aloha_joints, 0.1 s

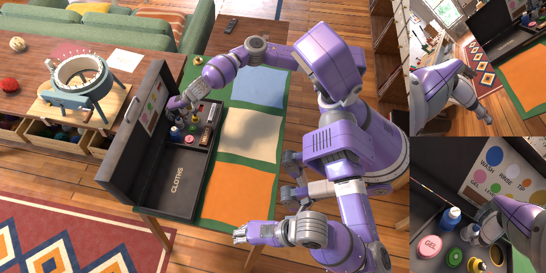R joints 130 12 -93 69 -119 72 -114, 691 6 83, 0 0 -100, 100 -6 0, 39, tips 15 20 125, 24 74 125, 6 74 126, -10 40 66. L joints -15 67 96 118 93 -97 4, 325 482 208, 0 0 -100, -100 0 0, 96, tips 15 12 123, 21 -106 124, 4 -106 125, -13 -107 122. Torso joints 270. Base. Camera 401 717 1096, 13 -53 -84, -98 -18 -4
[-0.267, 1.162, 1.683, 2.054, 1.625, -1.699, 0.077, 1.00, 0.015, 0.012, 0.123, 0.021, -0.106, 0.124, 0.004, -0.106, 0.125, -0.013, -0.107, 0.122, 2.270, 0.209, -1.623, 1.203, -2.073, 1.257, -1.997, 0.41, 0.015, 0.020, 0.125, 0.024, 0.074, 0.125, 0.006, 0.074, 0.126, -0.010, 0.040, 0.066, 0.270, 0.000, 0.000, 0.000]

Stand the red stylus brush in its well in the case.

[-0.267, 1.162, 1.683, 2.055, 1.625, -1.699, 0.078, 1.00, 0.015, 0.012, 0.123, 0.021, -0.106, 0.124, 0.004, -0.106, 0.125, -0.013, -0.107, 0.122, 2.316, 0.249, -1.596, 1.235, -2.033, 1.295, -2.033, 0.41, 0.015, 0.019, 0.125, 0.024, 0.074, 0.125, 0.006, 0.073, 0.126, -0.010, 0.040, 0.066, 0.270, 0.000, 0.000, 0.000]
